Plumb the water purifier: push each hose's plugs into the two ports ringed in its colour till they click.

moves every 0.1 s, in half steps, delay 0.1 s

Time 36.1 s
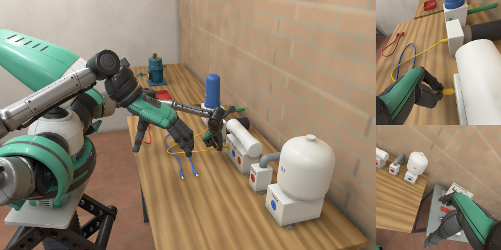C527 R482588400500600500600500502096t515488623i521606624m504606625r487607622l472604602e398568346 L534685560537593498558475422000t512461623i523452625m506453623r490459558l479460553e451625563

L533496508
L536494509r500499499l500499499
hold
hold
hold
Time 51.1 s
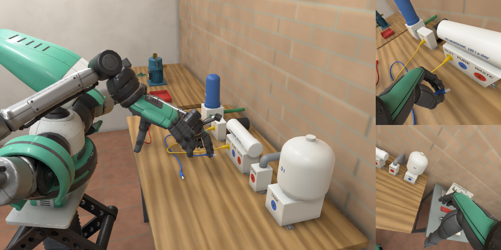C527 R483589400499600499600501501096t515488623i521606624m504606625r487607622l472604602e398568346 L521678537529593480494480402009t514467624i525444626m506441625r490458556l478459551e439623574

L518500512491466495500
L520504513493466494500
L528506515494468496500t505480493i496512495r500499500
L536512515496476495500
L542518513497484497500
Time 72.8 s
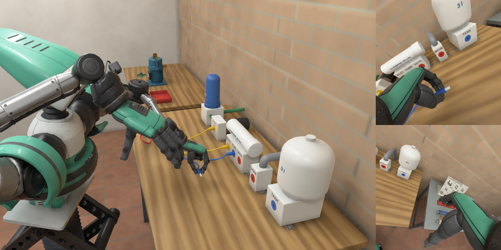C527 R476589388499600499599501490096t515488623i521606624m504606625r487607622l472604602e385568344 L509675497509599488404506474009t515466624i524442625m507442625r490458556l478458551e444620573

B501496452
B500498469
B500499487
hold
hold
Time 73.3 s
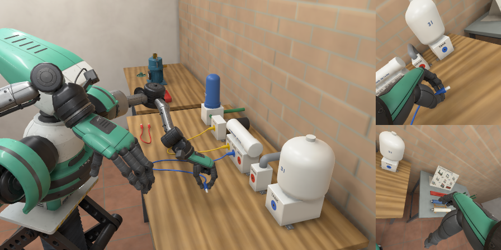C527 R465589373499600500597501475096t515488623i521606624m504606625r487607622l472604602e368568344 L514675477507599487401506488009t516466625i524442625m507442625r490458556l478458551e460620562

hold
hold
hold
hold
hold
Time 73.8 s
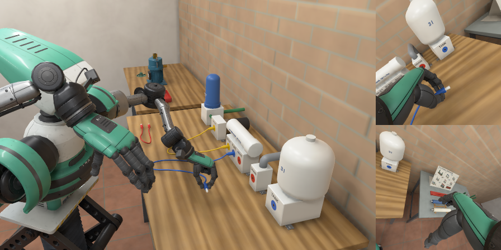C527 R465589374499600500597501475096t515488623i521606624m504606625r487607622l472604602e368568344 L514675477507599487401506488009t516466625i524442625m507442625r490458556l478458551e460620562

hold
hold
L507500495500492504500
L514500492497484510500
L520500490494476513500
L523502488493472514500
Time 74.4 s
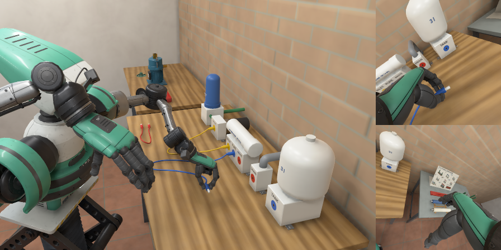C527 R465589374499600500597501475096t515488623i521606624m504606625r487607622l472604602e368568344 L516675476503599485403499477009t516466625i524442625m507442625r490458556l478458551e464620559

L526502485492468516500
L526502485492468516500
L526500485489468515500
L525502488488468513500t501479492
L525502488488468513500
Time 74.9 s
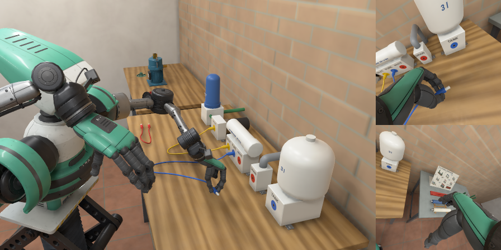C527 R465589374499600500597501475096t515488623i521606624m504606625r487607622l472604602e368568344 L522675472495597476413484453009t516466625i524442625m507442625r490458556l478458551e470622552

L523504488488468513500
L523502488486468512500e514500477
L523502488485468510500
L525502488485468510500
L523504488485466510500
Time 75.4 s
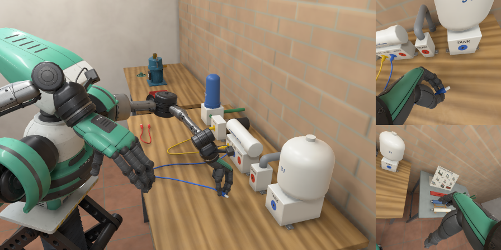C527 R465589374499600500597501475096t515488623i521606624m504606625r487607622l472604602e368567344 L529676468494592461435466432009t516466624i524442625m507442625r490458556l478458551e474624544

L523502487484466509500
L521502487483468507500
L521502487483468505500
L521504487483468505500
L523502487483468505500
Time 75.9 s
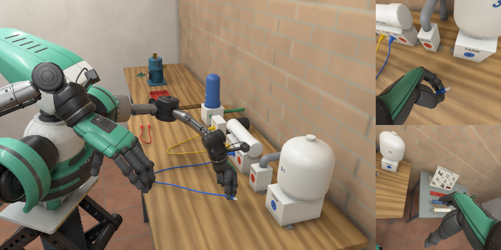C527 R465589374499600500597501475096t515488623i521606624m504606625r487607622l472604602e368568344 L535677464501585447458453422009t515466624i524442625m507442625r490458556l478458551e476626541

L521502487483468505500
L521504487482466503500e503504492
L521504487482466503500
L521502487483468500500
L518502486483468500500
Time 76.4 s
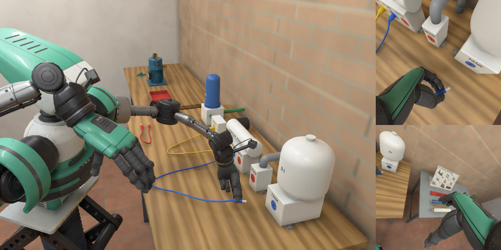C527 R465589374499600500597501475096t515488623i521606624m504606625r487607622l472604602e368568344 L542678460518575436486438423009t515466624i524442625m507442625r490458556l478458551e477629537

L518504486482466499500
L518504486481466497500
L519504488481468497500
L521504487481468497500
L521506487483470496500
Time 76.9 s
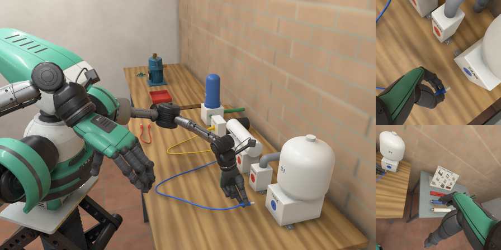C527 R465589374499600500597501475096t515488623i521606624m504606625r487607622l472604602e368568344 L547679457538564433505427432009t515466624i524442625m507442625r490458556l478458551e477631536

L522504485485474495500e493548477
L531510492488478496500e486570465
L540522503490480497500e490554465
L542522507495486498500
L535518507
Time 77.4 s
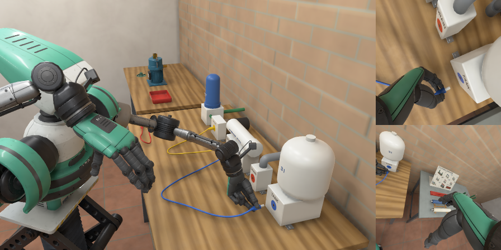C527 R465589374499600500597501475096t515488623i521606624m504606625r487607622l472604602e368568344 L556682455554556437516419443009t515466624i524442625m507442625r490458556l478458551e475643529

L521510504
L507504501499500498500
L500500500
hold
hold
hold
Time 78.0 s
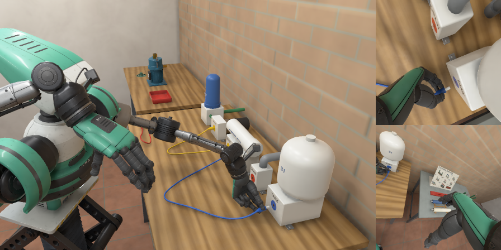C527 R465589374499600500597501475096t515488623i521606624m504606625r487607622l472604602e368568344 L560684456555555437516419444009t515466624i524442625m507442625r490458556l478458551e476643527

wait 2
L501498502
L507500508500504504500
L514500514497510510500
L517500515497512510500
L515500516497512510500
L511500511498508505500
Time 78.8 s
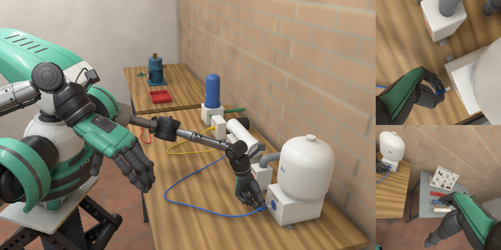C527 R465589374499600500597501475096t515488623i521606624m504606625r487607622l472604602e368568344 L562684459547557433517419443009t515466624i524442625m507442625r490458556l478458551e477642525

L509500505
L507500501
L507498501
L507498501
L508500503
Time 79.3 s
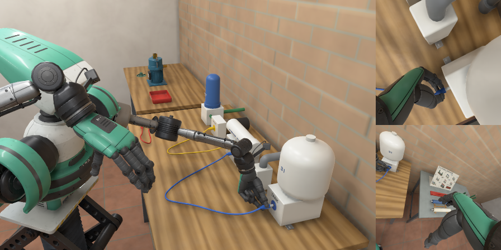C527 R465589374499600500597501475096t515488623i521606624m504606625r487607622l472604602e368568344 L565684460544557431517419444009t515466624i524442625m507442625r490458556l478458551e477641524

L505500502
hold
hold
L504498500
L509498501t504473489i498512495m499514493r500499500
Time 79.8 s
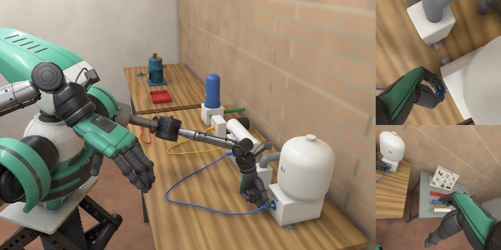C527 R465589374499600500597501475096t515488623i521606624m504606625r487607622l472604602e368568344 L565685460545557431517419444009t515466624i524442625m507442625r490458556l478458551e478641524

L512498504t504472488i498513495m499515492
L515498505t505471488
L517498504m498515492
L517496504t504478492i498509497m498512495
Lt501492498i499503499m499504499
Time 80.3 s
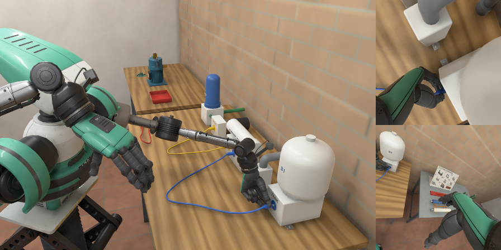C527 R464589374499600500597501475096t515488623i521606624m504606625r487607622l472604602e368568344 L567685461544558431517419444009t514466624i525443625m508442625r490457556l478458551e478640522

Lt500501500i500499500m501500500
L506498500i500499500m501499500
L499498498500498500500t501502500i500498500m500499499
L489500494499492509500t501502500i500498500m500498499
L482500492499484518500t501505500i500495500m500495500r500501501l500501501
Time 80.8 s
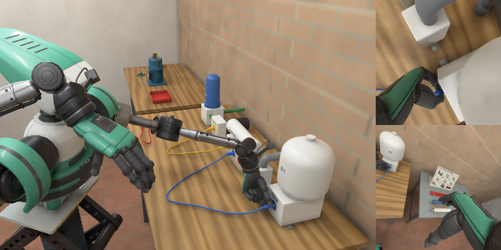C527 R465589374499600500597501475096t515488623i521606624m504606625r487607622l472604602e369568344 L568684461545557431518419444013t513468625i525440625m508439626r490457556l478458551e478640522

L478500489498478522500t501506500i500493500m499492500r500500503
L478500489496478523500t501501500i499498500m498498500r500502506l501502505
L481500490494478522500t501500500i499499500m499500500r500501503l501501504
L483502494493478520500t501495500i499503500m499503500r500502507l501501507
L490500496494486513500t501494500i500505500m499506500
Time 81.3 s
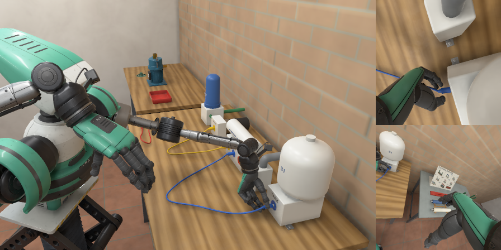C527 R465589374499600500597501475096t515488623i521606624m504606625r487607622l472604602e368568344 L562685458546564438544424453022t515472625i524435625m507434626r490459561l479460555e480639517

Lt500494500
Lt500494500i500505500m500506500
Lt500499499i500505500m500507499
L502500499i500505500m500507499
Li500506500m500508499
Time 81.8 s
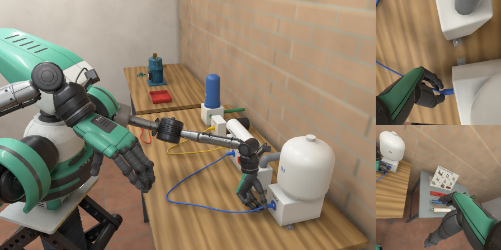C527 R465589374499600500597501475096t515488623i521606624m504606625r487607622l472604602e368568344 L562685458545565439549425456012t515468625i524443626m506439626r490460566l479461560e480639516

Li500506500m500507499
L501498502t501499500i500506500m500508499
Li500506498m500508498
Lt501493498i499504498m499506497r500500499
Lt502482495i497508497m499510495r500500497l500500498
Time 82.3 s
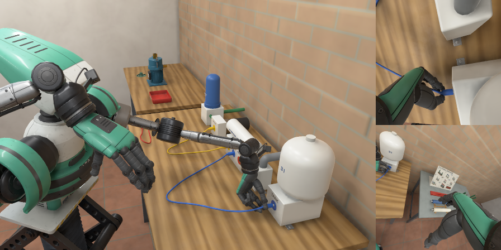C527 R465589374499600500597501475096t515488623i521606624m504606625r487607622l472604602e368568344 L562685458545565439549425456007t514470625i524450626m507445627r490460566l479461560e480639516

Lt504471490i496512495m498514492
Lt504469488i496514494m498515492r500500497l501500497
Lt506461480i494519490m498519488r500500497
Lt507456475i493522488m498521487r500500497l501499497
L503498501t508456475i495523487r500500497
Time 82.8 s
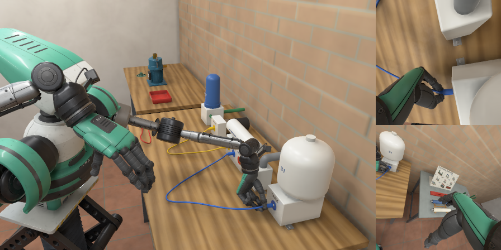C527 R465589374499600500597501475096t515488623i521606624m504606625r487607622l472604602e368568344 L562685458545565439549425456000t514464623i521451625m507450624r490460562l479461556e480639516

L508498503r500500497l500500498
L514496507r500499497l500500498
L519498510m498518488l500500498
L522498511r500499498l500499498
L524496512
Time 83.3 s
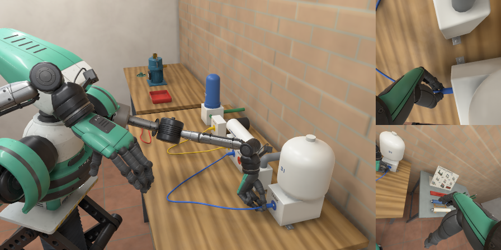C527 R464589373499600500597501475096t515488623i521606624m504606625r487607622l472604602e368568344 L562686457544565439549425456000t513460622i524451625m506453622r490459558l479460553e480638514

L529496512
L532496515m498517489r500499499l500499499
L533496517
Lt508464477r499499499
Lm498519488r499499499
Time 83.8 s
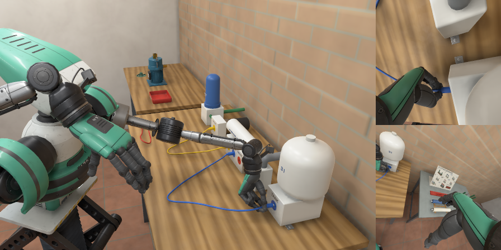C527 R463589373500600500597500475096t515488623i521606624m504606625r487607622l472604602e368568344 L563686457544566438550425456000t513458622i523451625m506452623r490458556l478458551e481638512

hold
L528494521t508465478r500499500
hold
L514494514t506472484i494518491m499514491r500500501l500500501
L499496503t503492496i500498500m500499498r500501504l501501504
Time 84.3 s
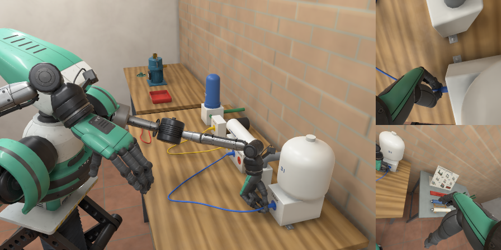C527 R464589373499600500597501475096t515488623i521606624m504606625r487607622l472604602e368568344 L564686457544565438550425456000t514456621i523452625m506452624r490457556l478458551e481637511

L496498500t502512502i501484501m501484501r500502508l501502507
L494498500t501518503i501483501m501481502r500501505l500501504
L492498501t501520504i501481500m500482502
L493498499t500511502i499492499r500500502l500500502
L496500500t500503500i499498499m500498500
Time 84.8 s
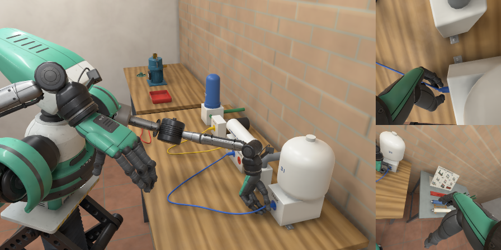C527 R465589374499600500597501475096t515488623i521606624m504606625r487607622l472604602e369568344 L564686457546565439549424457028t515474624i525432626m506431625r490459562l478460557e480639513

L497500499t500499500m500502500r500500502
L496500501503498497500m500503500r500500502
L494498502505494491500t500499500l501501501
L491496495506494489500r500501501e487530501
L491494499508492488500t500499500m500502500e474558474
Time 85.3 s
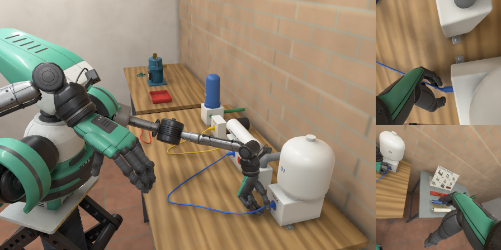C527 R465589374499600500597501475096t515488623i521606624m504606625r487607622l472604602e369568344 L563686456549565441548424456028t515475624i524432625m506432625r490459566l478460559e480640515

L492498507509488490500t500498499e469564467
L494500511509488490500t501488497i499505499m500506498r500500498l500500499e475550476
L496500506505492491500t500497500i500502500m500504499r500500501l501500500e485530484
L499498503t500499501i500503501m500505500r500500501l500500501
L501496502t499501502i501502501r500500501l500500501
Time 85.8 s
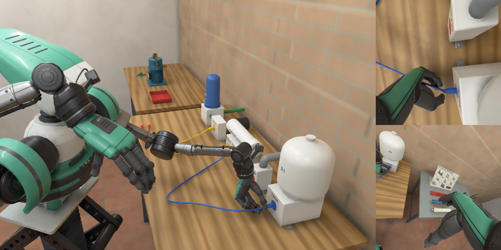C527 R465589374499600500597501475096t515488623i521606624m504606625r487607622l472604602e368568344 L561686458559563450544423454018t515468623i523435625m507436625r490460566l479461559e473653509

Lt500498501i500504500m500506500
L503498501t500496500i500506500m500507499
Lt500494500i500506500m500508499
Lt500495500i500505500m500508499
Lt500495500i500506500m500502499
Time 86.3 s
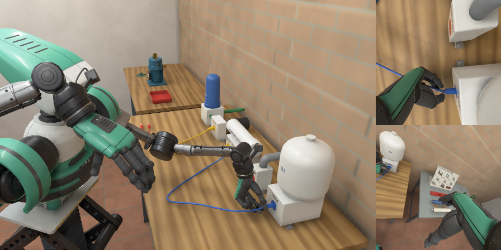C527 R465589374499600500597501475096t515488623i521606624m504606625r487607622l472604602e368568344 L562686458559563450544423454009t515465625i524442626m507440627r490460566l479461560e473652509

Lt500501500i500506500
Lt500501499i500506499
Li500507499
Li499507499
Lt501495499i499505499m499505498l500500499
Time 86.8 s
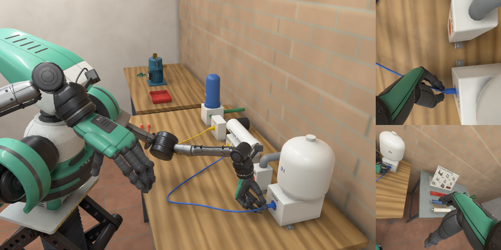C527 R465589374499600500597501475096t515488623i521606624m504606625r487607622l472604602e368568344 L562686458559563450544423454007t514465624i525448626m507439626r490460566l479461560e473652509

Lt502482494i496509496m499511495r500500497l500500498
L500496500t503477492i496511495m499513494l501500497
L499494498i496511495r500500497
Lt504480492i497512495r500500497l501499497
Lt504477489i496515493m499512494r500500497
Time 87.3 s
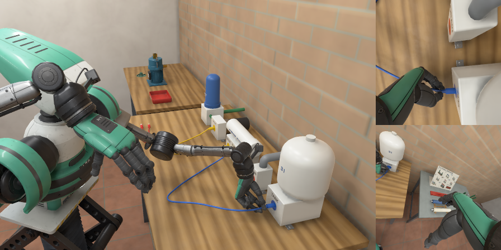C527 R465589374499600500597501475096t515488623i521606624m504606625r487607622l472604602e368568344 L562686458559563450544423454000t514460623i524448626m506444624r490460563l479461557e474652509

Lt505473486i495518492m499514493r500500497l501500498
Lt506469483i494520490m499516491r500500497l500500498
Lt507466480i493522489m499518490l500500498
Lt507464477i492523488m499519489r500499497l500500498
Ll500499498
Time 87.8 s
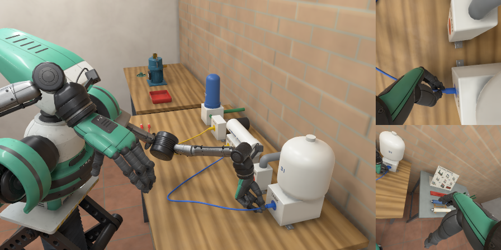C527 R465589374499600500597501475096t515488623i521606624m504606625r487607622l472604602e368568344 L562686458559563450544423454000t513455622i524449626m504447623r490460559l479460553e474652509

Lt508465477i492524487
Lm499518490r500499499
Ll500499499
Lt507468481i492522489m499516491r499499499
L497496499t505475486i493519491m499513493r499499498l500499499
Lt504482492i494515494m500509496l500499498
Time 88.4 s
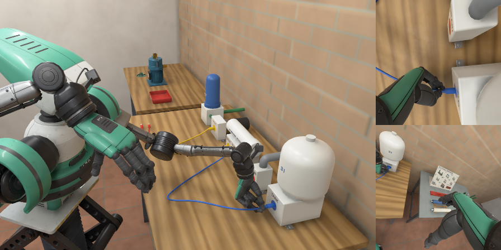C527 R465589374499600500597501475096t515488623i521606624m504606625r487607622l472604602e368568344 L562686458559563450544423454000t514454621i525449626m505448623r490458556l478459551e474652509

L497498499t503486494i495513495m499508497r500499499l500499499
Lt503490496i498510496m498506498r500499501l500500501
Lt503502500i503502499m500495501r500501504l501502503
Lt502516502i502487500m500486501r500502508l501503508
L499498498t502520502i502484500m500484500r500502509l501502505
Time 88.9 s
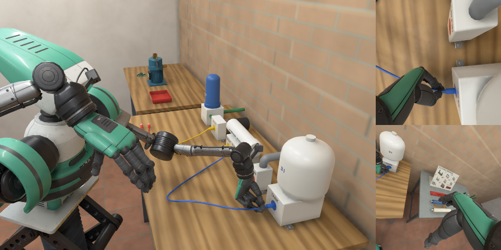C527 R465589374499600500597501475096t515488623i521606624m504606625r487607622l472604602e368568344 L562686458559563450544423454000t512457622i523448626m506444625r490458558l478459552e474652509

Lt504520502i501480499m500486500r500501506
Lt501509501i500489499m500491500r500500502l500500502
Lt500502500i499497499r500500501
Lm500500499r500500501
Li500502500m500503500l501500502
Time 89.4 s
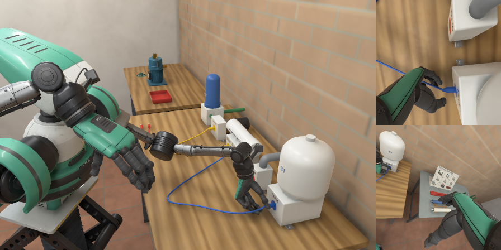C527 R465589374499600500597501475096t515488623i521606624m504606625r487607622l472604602e368568344 L562685457559563450544423454034t515477624i524429625m506427625r490460565l478461558e474652509

hold
L488490507
L469474519e485520517
L448464532503506503500m500501500e477528529
L429460544507518506500m500502499
